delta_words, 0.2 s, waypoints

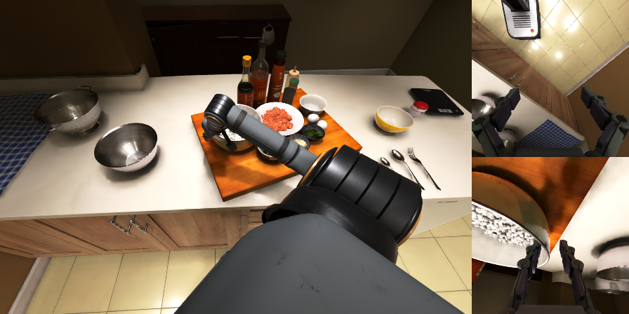R -86 514 502, -21 86 47, -82 11 -56, 35. L -485 260 -90, 0 100 0, -67 0 -74, 106. Camera 639, 0 79 61, 100 0 0

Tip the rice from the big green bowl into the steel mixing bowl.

R left 2 down 8 away 5 tipaway 0 close 35 L right 0
